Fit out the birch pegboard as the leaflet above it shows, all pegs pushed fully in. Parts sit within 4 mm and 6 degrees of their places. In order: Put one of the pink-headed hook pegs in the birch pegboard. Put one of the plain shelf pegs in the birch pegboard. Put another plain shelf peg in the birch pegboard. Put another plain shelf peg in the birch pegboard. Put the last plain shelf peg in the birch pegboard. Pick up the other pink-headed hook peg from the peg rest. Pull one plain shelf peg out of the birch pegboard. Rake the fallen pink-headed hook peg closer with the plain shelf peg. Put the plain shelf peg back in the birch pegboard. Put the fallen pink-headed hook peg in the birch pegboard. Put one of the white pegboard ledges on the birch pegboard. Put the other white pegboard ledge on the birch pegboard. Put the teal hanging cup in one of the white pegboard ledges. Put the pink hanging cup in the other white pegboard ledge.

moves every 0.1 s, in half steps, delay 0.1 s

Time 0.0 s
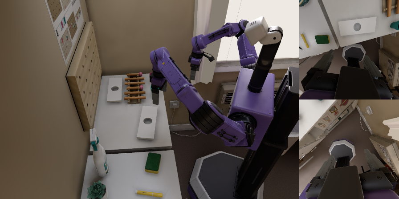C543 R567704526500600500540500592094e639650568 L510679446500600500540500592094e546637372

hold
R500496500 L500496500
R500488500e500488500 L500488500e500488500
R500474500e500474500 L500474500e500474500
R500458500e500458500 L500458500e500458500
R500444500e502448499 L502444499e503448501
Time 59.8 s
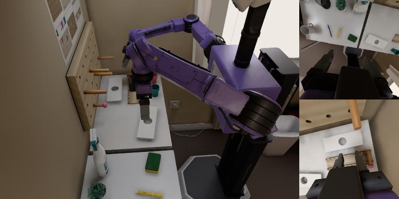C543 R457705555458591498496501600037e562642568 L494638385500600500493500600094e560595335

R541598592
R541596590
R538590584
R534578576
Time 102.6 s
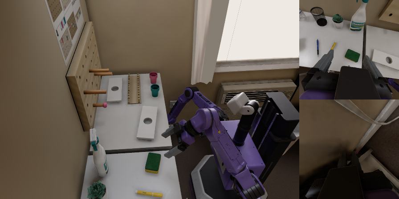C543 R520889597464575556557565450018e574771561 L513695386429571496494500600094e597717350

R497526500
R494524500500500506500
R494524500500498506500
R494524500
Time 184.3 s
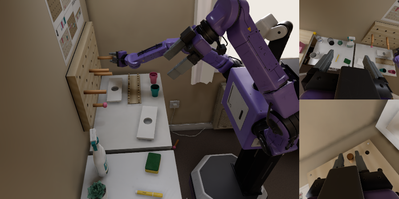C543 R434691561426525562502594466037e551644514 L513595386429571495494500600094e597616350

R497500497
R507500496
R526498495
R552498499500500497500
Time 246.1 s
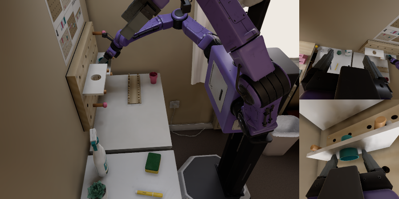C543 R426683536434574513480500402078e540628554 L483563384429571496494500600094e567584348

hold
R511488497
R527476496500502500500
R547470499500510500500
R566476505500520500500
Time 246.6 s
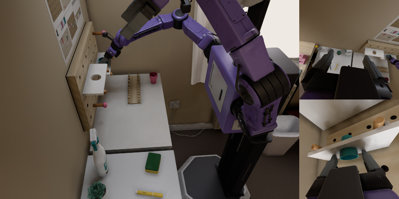C543 R428681536434574514479500402078e543627556 L483563384429571496494500600094e567584348

R580492514499532499500
R587510521499540499500
R587524526499546499500e536516526
R586534531500548497500
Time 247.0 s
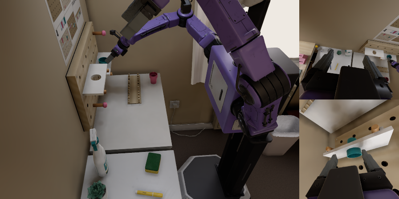C543 R441680538438574524463499407078e551627561 L483563384429571496494500600094e567584348

R584540535500550497500
R583544536500550497500
R583548536501550499500
R582552538501550499500
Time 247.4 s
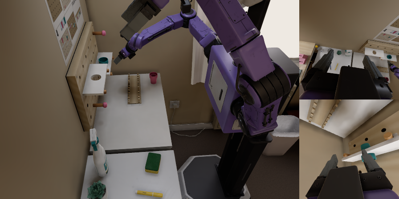C543 R455686543447575540439499421078e555631564 L483563384429571496494500600094e567584348

R583556539500550497500
R580556539500550497500
R580558539500550497500
R580558539500550497500e511524509
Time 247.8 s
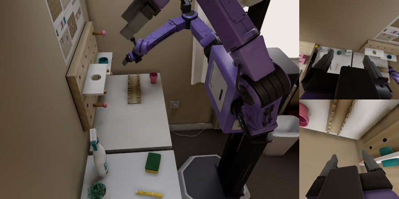C543 R468695549461575553419499441078e558633565 L483563384429571496494500600094e567584348

R582560538499550499500e511528509
R582560538499550499500e515524510
R582562538499550499500
R582562538500550497500
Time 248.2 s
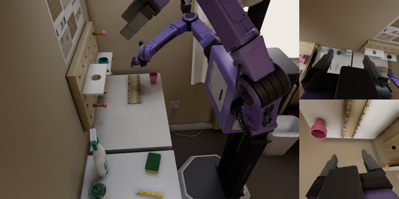C543 R480703554475576560408499462078e560637567 L483563384429571496494500600094e567584348

R579562535500548497500
R577560533500548497500
R570558532499544499500
R563552528500540500500
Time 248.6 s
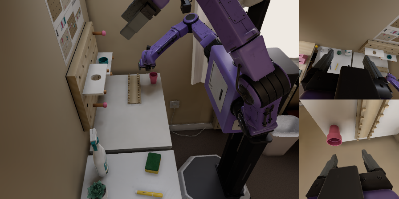C543 R493714560493576564401500489078e561639568 L483563384429571496494500600094e567584348

R548540520500532500500
R535528513500522500500
R521516507
R511508503499506499500
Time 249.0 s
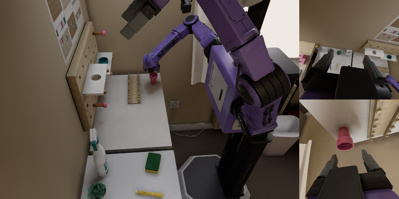C543 R502721564505576564400500509078e562641568 L483563384429571496494500600094e567584348

hold
hold
hold
hold
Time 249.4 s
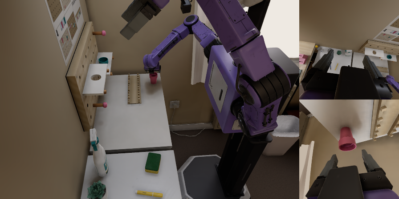C543 R503722564508577564401500511078e563642568 L483563384429571496494500600094e567584348

hold
R500510500501500501500
R501522499
R501536499
R500540500
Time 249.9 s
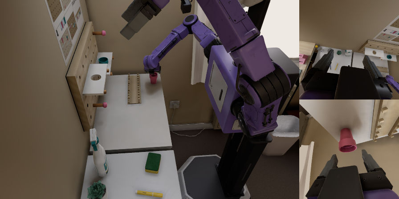C543 R503724564507576564401500512078e562641568 L483563384429571496494500600094e567584348

R500540500e479500493
R500532500
R501520499
hold
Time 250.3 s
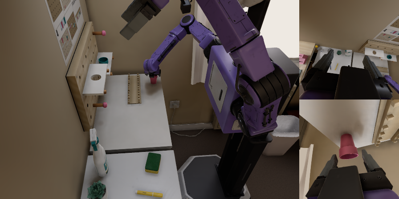C543 R503731564507576564401500512078e557641566 L483563384429571496494500600094e567584349

hold
hold
R500500500500500500460
R500500500500500500460
R500500500500500500460
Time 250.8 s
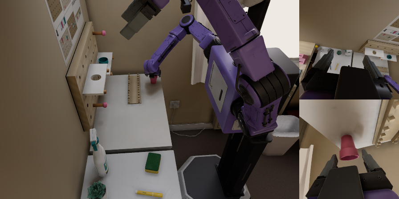C543 R503731564507576564401500511073e557641566 L483563384429571496494500600094e567584349

R500500500500500500490
R500500500500500500490
R500500500500500500490
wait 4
R499484499500498500500
R494466494500496500500
R485442479500488500500
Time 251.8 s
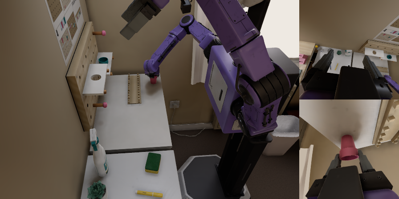C543 R503731564507576564401500511055e557641566 L483563384429571496494500600094e567584349

R474426462500480500500
R461410443503472500500
R454400433503468500500
R450396426503464500500e483460488
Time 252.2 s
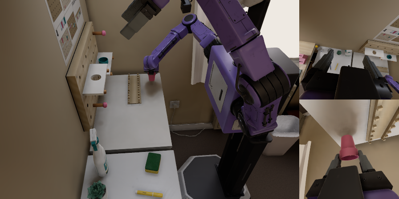C543 R499718558499576565400500499056e559637567 L483563384429570495494500600094e567584349

R449394424500464500500e479462484
R449396422500464500500
R447396420500464500500
R446396419501464501500
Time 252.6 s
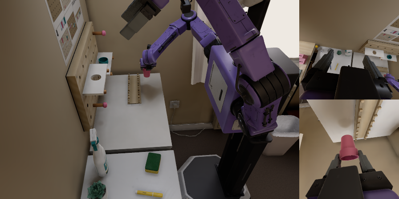C543 R490700545486576564402500479056e555630564 L483563384429571495494500600094e567584348

R446398419501464501500
R444398417500462500500e474450467
R446400416500462500500e474452464
R443402413500462500500e472456463
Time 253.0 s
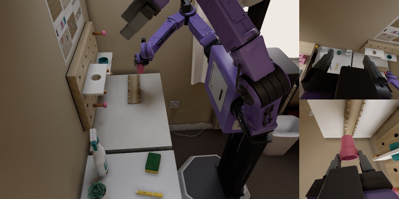C543 R482685534474575561408500461056e551623560 L483563384429571496494500600094e567584348

R442406412501462501500
R439408412501462501500
R436410409500462503500
R433414406499460501500
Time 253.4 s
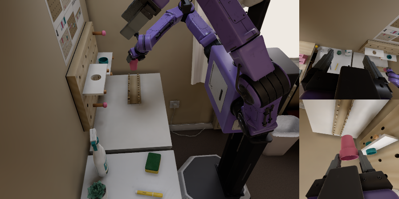C543 R472669519462575554418500442056e546615553 L483563384429571496494500600094e567584348

R432418404499460501500e464476454
R429424402500458503500e461484451
R425430400500456503500e458488449
R419440397500456503500e455494446
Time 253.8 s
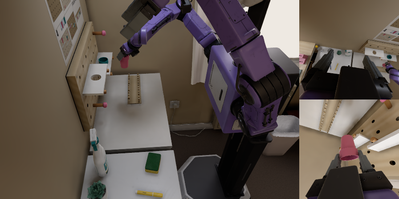C543 R459654502449575543436500424056e539609542 L483563384429570495494500600094e567584348

R415448396500454503500e451500441
R411464394500454503500e447510440
R406476396500454503500e447518437
R411490403499458504500e450524440
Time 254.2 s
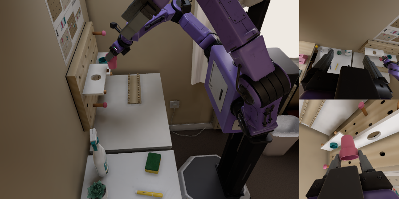C543 R447646487441575531454500411056e532609535 L483563384429571495494500600094e567584348

R418500416499462504500
R436506434497470503500
R454506456499478501500
R473504476
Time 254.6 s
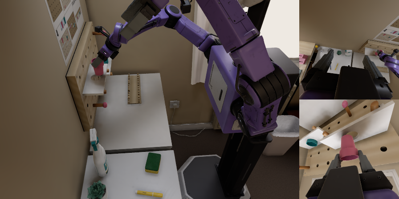C543 R433645472435575516475500403056e525613525 L483563384429571496494500600094e567584348

hold
hold
hold
hold
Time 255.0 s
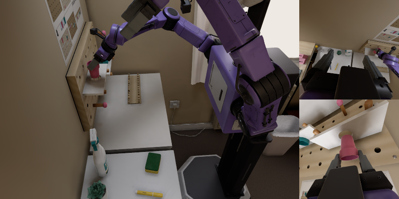C543 R430646468434574513480499402056e523614522 L483563384429571496494500600094e567584348

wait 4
R503514503501500501500
R504532504
R504550504
R501560501e493522513
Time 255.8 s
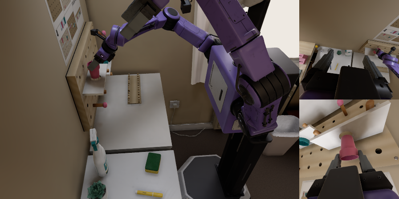C543 R430649469434574513480500402056e523615524 L483563384429571496494500600094e567584348

R500560500e491524508
R499552499e493522507
R500542500
R500528500
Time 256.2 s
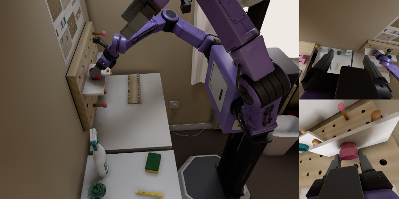C543 R430658469434574513480500402056e522618525 L483563384429571496494500600094e567584348

R500518500
R500508500
hold
hold
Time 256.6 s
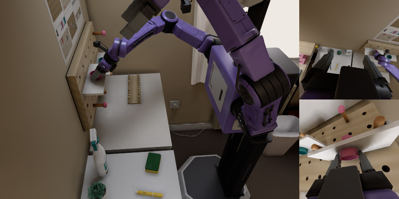C543 R430661469434574513480500402056e521619525 L483563384429571496494500600094e567584348

R500500500501500501523
hold
hold
hold
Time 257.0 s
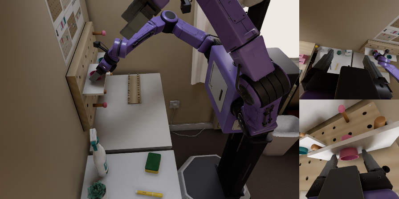C543 R430661469433573514480500402079e521619525 L483563384429571496494500600094e567584348

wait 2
R513486499
R527474496
R552464496
R578462497e529474533
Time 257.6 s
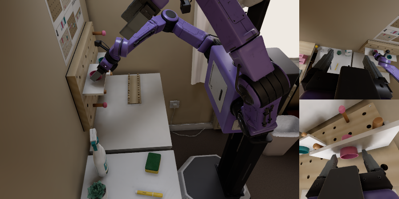C543 R432659469433573514480500402079e522618525 L483563384429571496494500600094e567584348

R606470503e539474549
R622478507e545474554
R624488510e547474551
R613492510e543478544
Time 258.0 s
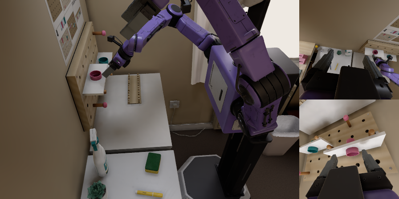C543 R449654469433573513480500402079e528613532 L483563384429571496494500600094e567584348

R590496507
R564496505
R537498503
hold
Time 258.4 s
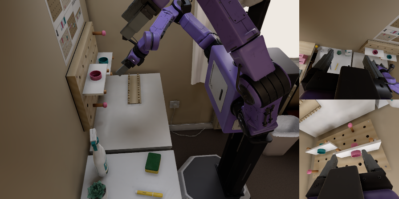C543 R464653470433573513480500402079e535610539 L483563384429571496494500600094e567584348

hold
hold
hold
hold
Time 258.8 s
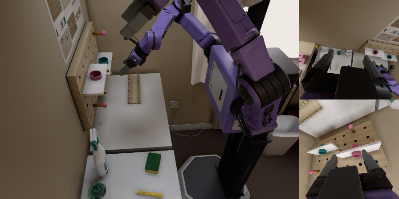C543 R465653470433573514480500402079e535609539 L483563384429571496494500600094e567584348

hold
hold
hold
hold
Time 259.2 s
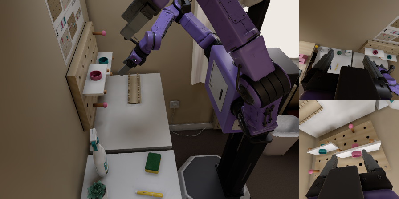C543 R465653470433573514480500402079e535609539 L483563384429571496494500600094e567584348

done
